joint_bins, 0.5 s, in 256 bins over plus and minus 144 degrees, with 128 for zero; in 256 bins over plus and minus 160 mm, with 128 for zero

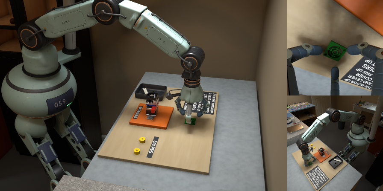R joints -17 55 60 -1 56 -96, 599 200 33, -1 3 -100, -40 91 3, 54, tips 0 -35 136, 30 17 136, -31 17 136. Torso joints 251. Base. Camera 1110 -698 717, -56 67 -49, 78 63 -3

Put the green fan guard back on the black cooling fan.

128 129 128 128 127 128 96 128 128 128 128 128 128 128 128 128 128 128 128 128
